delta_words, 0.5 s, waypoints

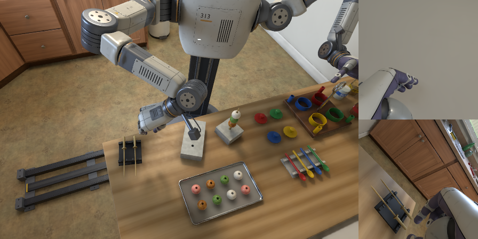R -65 618 394, -14 96 24, -94 -5 -32, 10, tips 15 29 125, 15 64 126, 6 44 74, -10 40 66, -22 39 59. L 585 460 500, -56 6 -83, -73 42 53, 96, tips 15 12 123, 21 -106 124, 4 -106 125, -13 -107 122, -28 -104 102. Base. Camera 755, 4 81 58, 100 -5 0

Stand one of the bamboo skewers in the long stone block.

R left 59 down 70 tipaway 14 cw 13 tipleft 13t500501500i500501500m500500500r500500500l500500500 L right 0 B500500500
